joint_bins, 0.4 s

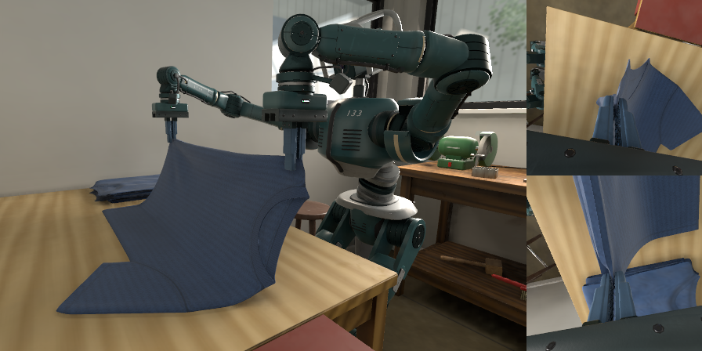R joints 110 47 -93 64 -83 106 -73, 543 -370 1025, -1 0 -100, 100 2 -1, 4. L joints 122 38 -113 74 -66 95 -57, 535 267 1023, 0 0 -100, 100 2 0, 5. Torso joints 296. Base. Camera 886 676 1101, -56 -81 -19, -82 57 1

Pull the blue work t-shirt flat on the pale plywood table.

128 128 128 128 128 128 128 15 128 128 128 128 128 128 128 15 158 128 128 128
